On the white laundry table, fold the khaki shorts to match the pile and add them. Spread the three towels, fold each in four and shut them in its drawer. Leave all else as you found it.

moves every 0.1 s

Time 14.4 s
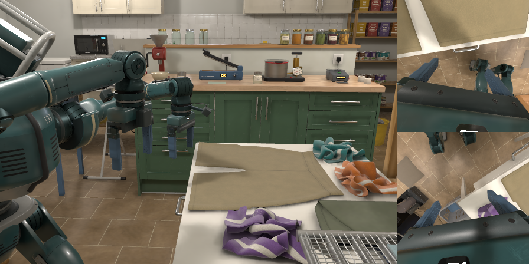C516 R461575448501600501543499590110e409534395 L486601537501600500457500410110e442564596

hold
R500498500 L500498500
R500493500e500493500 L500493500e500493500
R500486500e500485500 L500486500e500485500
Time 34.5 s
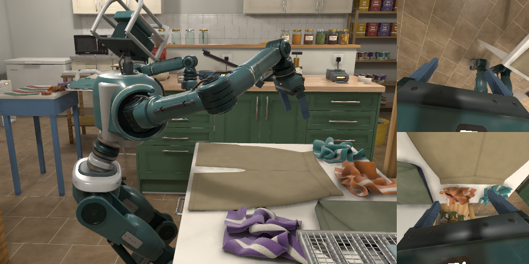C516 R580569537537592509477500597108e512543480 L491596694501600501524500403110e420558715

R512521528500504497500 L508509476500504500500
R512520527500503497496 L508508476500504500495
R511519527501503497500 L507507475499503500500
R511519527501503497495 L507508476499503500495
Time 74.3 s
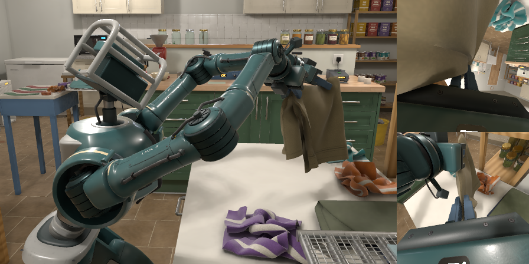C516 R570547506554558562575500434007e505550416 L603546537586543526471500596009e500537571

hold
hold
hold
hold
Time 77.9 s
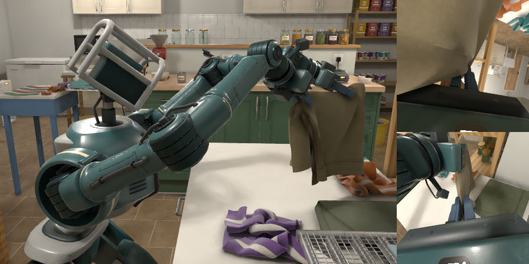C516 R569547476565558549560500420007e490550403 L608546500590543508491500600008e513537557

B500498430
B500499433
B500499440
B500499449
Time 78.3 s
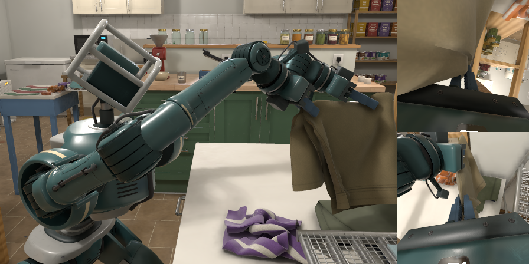C516 R564547449574558536543500410007e471550392 L606546464590543490511500599008e525537538

L504501503 B501499461
B501499475
hold
R498498500
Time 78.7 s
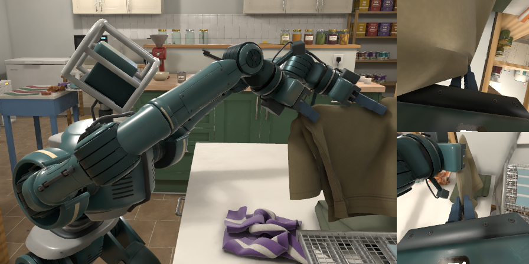C516 R561547440576558531538500407007e462550389 L605546453589543485517500599008e528537530

hold
hold
hold
hold
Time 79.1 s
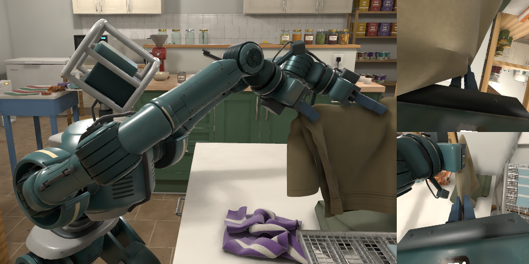C516 R561547440576558531538500407007e463550389 L605546453589543485517500599008e528537530

R500500500500500500500 L500500500500500500500
hold
hold
hold
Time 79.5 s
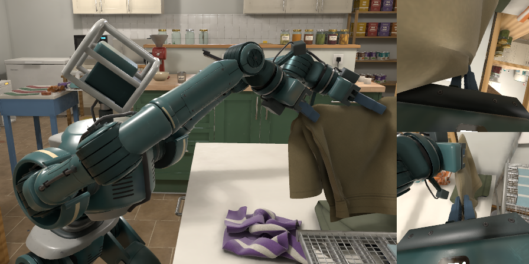C516 R561547440575558531538501407007e463550389 L604546453589543485517499599008e528537530

hold
R506502496500503499500 L509504493499503497500
R514504491500505499500 L516506485498506495500
R517506490500506499500 L520508482497507494500
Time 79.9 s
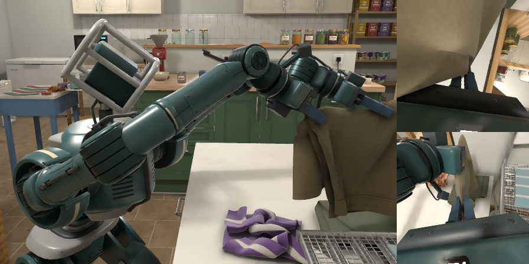C516 R565548438577557528533501406007e464550390 L609547449590539479522500597008e530539528

R517505489500506498500 L520507482497507494500
R516505490500506498500 L519507482497507494500
R517505490500506499500 L519508482497507493500
R517505489500507499500 L519508483497507493500
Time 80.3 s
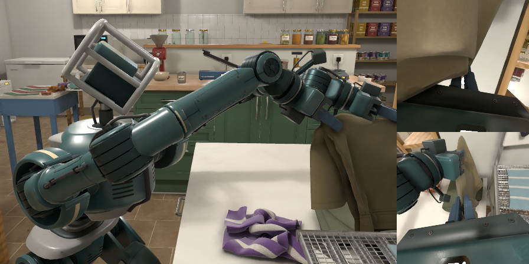C516 R572551434580556521526500403007e467551393 L615550442590531470531502595008e533544525

R516505490500507498500 L519508483497507494500e506511490
R516505489500506498500 L519507482497507493500
R516504490500506498500 L519507482498507493500
R517504490500506498500 L519508482498507493500
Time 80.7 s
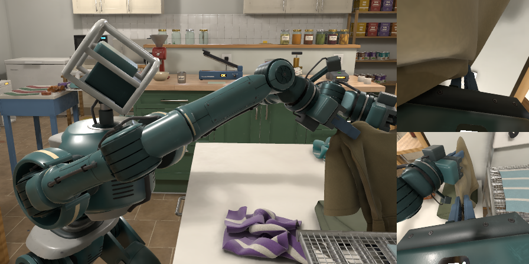C516 R579553430582555514516500401007e470552397 L623552434589523460540502591008e536549520

R516504490500506498500 L519508483497507493500
R516503489499507498500 L520508482497507493500
R516503489499507498500 L520508482497507493500
R516502490500506498500 L520509482498507492500
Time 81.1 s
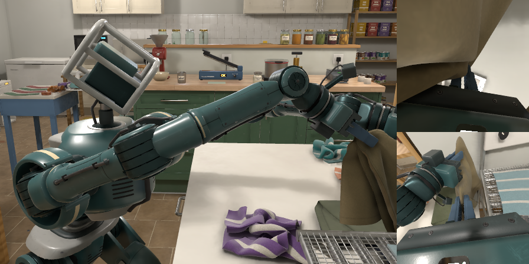C516 R588557424584554505506500400007e474554402 L631555425585513449551502586008e538557512

R514502491500506498500 L519508484498506492500
R508499494 L514506491
hold
R498495501 L505502500500500497500
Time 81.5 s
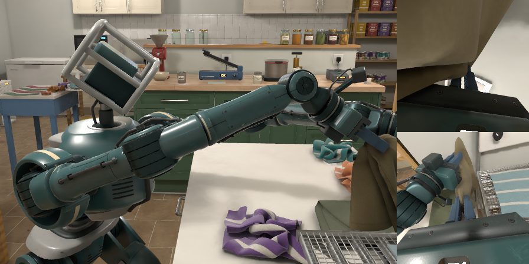C516 R591558422584554501501500400007e477555406 L634556421583509445555501584008e538562506

hold
hold
hold
hold
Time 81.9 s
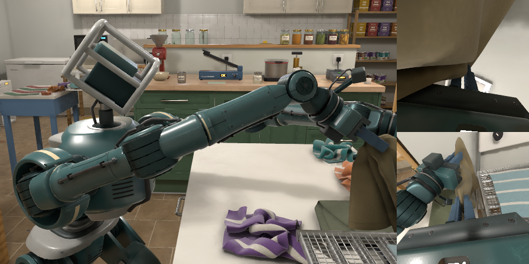C516 R591558422584554501501500400007e477555406 L634556421583509445555501583008e538563506

hold
hold
hold
hold
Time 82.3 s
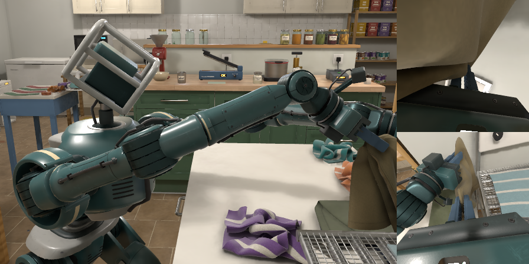C516 R591558422584554501501500400007e477555406 L634556421583509445555501583008e538563506

hold
hold
hold
hold
hold
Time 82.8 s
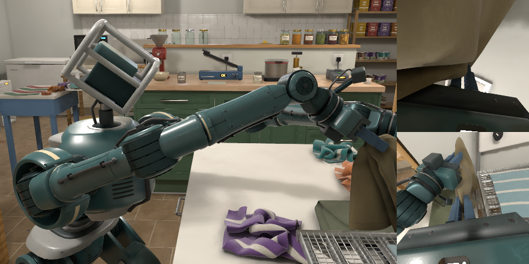C516 R591558422584554501501500400007e477555406 L634556421583509445555501583008e538563506

hold
hold
R500503502 L505511502501499500500
R501511503500500500500 L505519503502498502500
R501515504 L506522504503498502500
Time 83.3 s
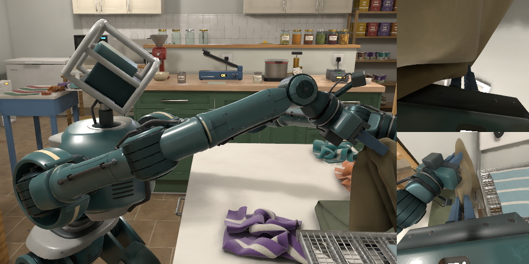C516 R592561423584555501501500400007e477556406 L635560422583512446554501584008e538563506

R501515507500499500500 L504520506503498503500
R501514509 L503519508503498503500
R502515510500499501500 L504519508503498503500
R502515511 L504519509503499504500
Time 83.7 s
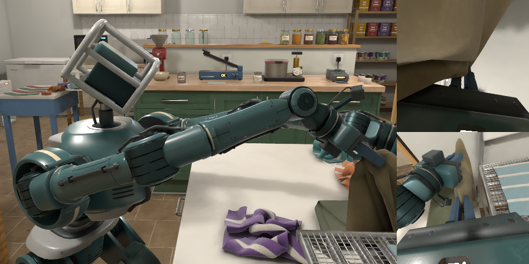C516 R593568426583556502502501400007e478559405 L636567425584519449552500585008e540564509

R501515512499499501500 L503519510503499505500
R501515513499499501500 L502518511503498505500e502499507
R501515514500499501500 L502517511503498505500e501499507
R500514515500498501500 L502515514503498506500e502499508
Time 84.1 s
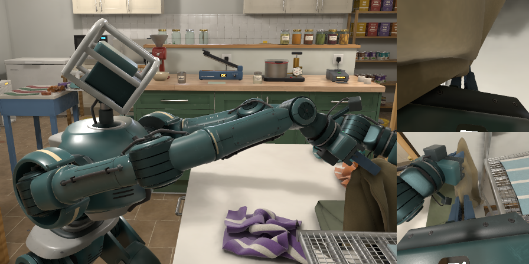C516 R594575431582557503503500400007e480561406 L637575429583527452550500586008e541564512

R500513518500497501500 L502514518504497507500
R501512523500497500500 L502512521504496507500
R501512526500497500500 L503512524504496508500
R501513526500497501500 L503512525504496508500
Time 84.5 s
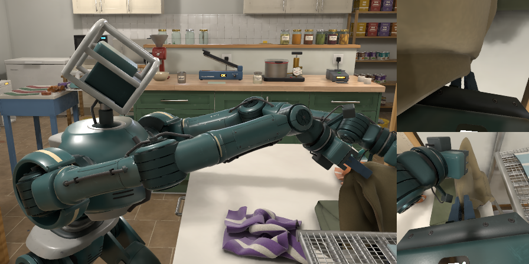C516 R594580439581558506507500400007e482563409 L638580437582538457546500589008e542564517

R501514525500497501500 L502513523504496508500
R501514522500498500500 L502513521503497507500
R500514520500498499500 L502514520502497505500
R500514519500497499500 L502515519502497505500
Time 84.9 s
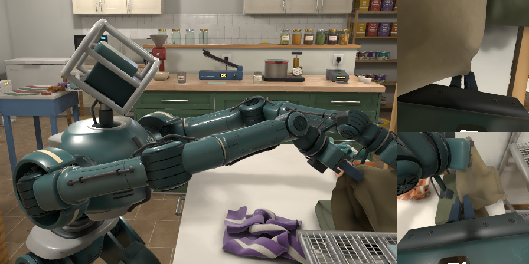C516 R595587451581558509511500401007e484565413 L639587448579550464541501591008e543564522

R501515518500497499500 L502515518502497505500
R501515518500498499500 L501516517502497505500
R501515518500498500500 L501516518502497505500
R501516517500497500500 L501516517502497505500
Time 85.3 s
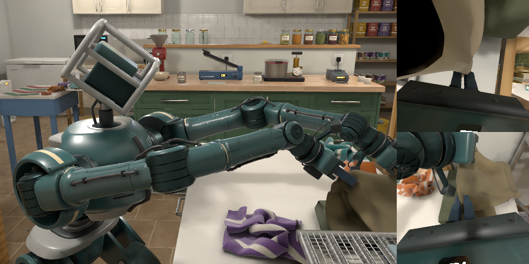C516 R595593459581558512515500401007e485568416 L639594456576557469537501593008e544566526

R500517516500498499500 L501517516502497505500e501501505
R500517515501498499500 L501517515502497505500
R500516516501497499500 L501516516502497505500
R501517515500497499500 L501518516502497505500
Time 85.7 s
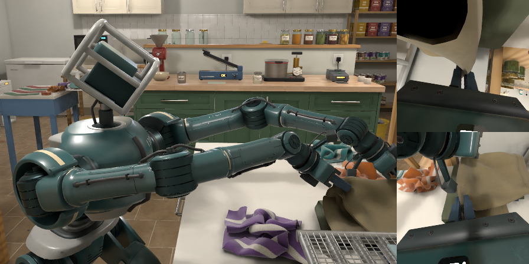C516 R595600465581557515518501402007e487572418 L640600462574562474533501594008e545567529

R501518514 L501519514502497504500
R500519513500498500500 L500519513502497505500
R500517511500497499500 L500518512502497505500
R501510506 L501511507
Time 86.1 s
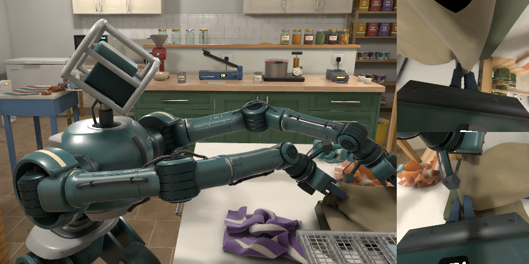C516 R596609471581556518522500402007e488576421 L640610469569569479529500596008e546570530

hold
L500500501500499500500
hold
R500500500
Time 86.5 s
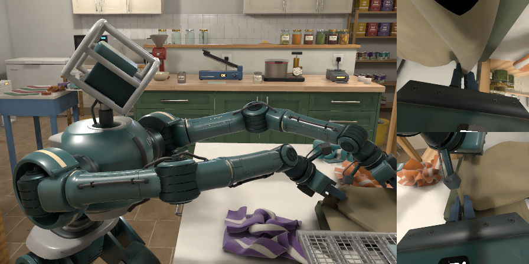C516 R596610472581556518522500403007e488576421 L640611470569569480528500596008e546570530

R500500501
R500502505500498500500 L500502504501499502500
R500505509500497500500 L501504509501498504500
R501506511500497500500 L501505511501498505500
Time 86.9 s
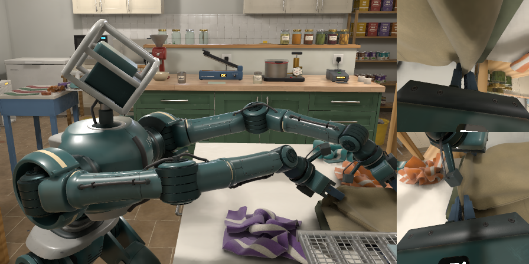C516 R596611475580556521525500403007e489577422 L640612472567572482526500596008e546571530

R501505511500496500500 L501506512501497504500
R500506511500496500500 L501507511501497504500
R500506510500496500500 L501507511502498505500
R501506510500496500500 L501507511502499504500
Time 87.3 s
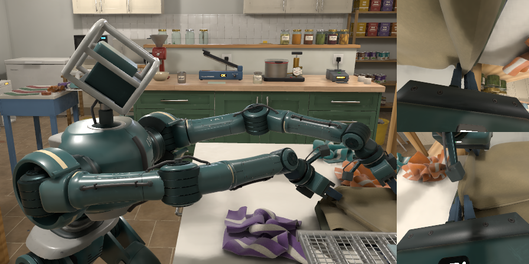C516 R596613479579556525530499405007e489580425 L640614477562577485523500597008e546572530

R501506510501496500500 L501507510501499502500
R500507510501496500500 L501508510501499502500
R500508509500496500500 L501508509501500502500
R500507507 L501507507501500502500
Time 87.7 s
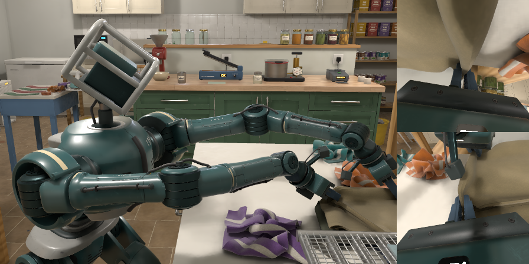C516 R596615482578555528535499406008e490582427 L640616480561578485523501597008e546573532

L501506504
hold
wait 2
R500505504 L501505503501500501510
R500505504501498501512 L501505503501500501512
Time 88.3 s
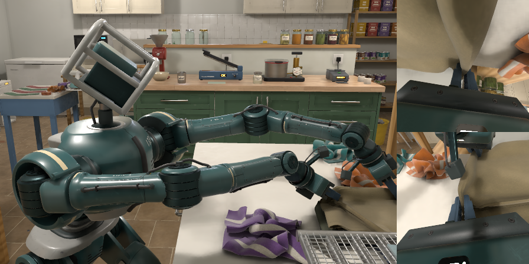C516 R596615482578555528535499406008e490582427 L640616480560579485523501597013e546573532

R500505505 L502504503
R500505504501498501520 L501501502500500500510
R500502502 L500501503
R500501501500499501511 L500501502501500500511
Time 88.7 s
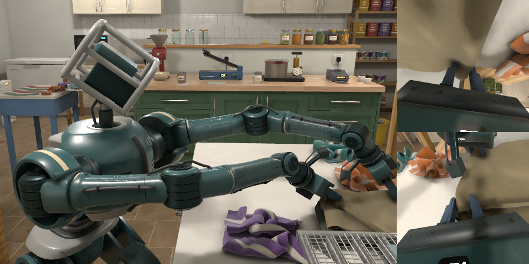C516 R596616484577555531537500407030e490583428 L641617482560579486522501597030e546574533

R501501501500499501500 L500501502
R501501501500499501504 L500500503500500500504
R500499502500498500500 L500499505e499496505
R498496503500498500504 L499496506500500500504e499493505
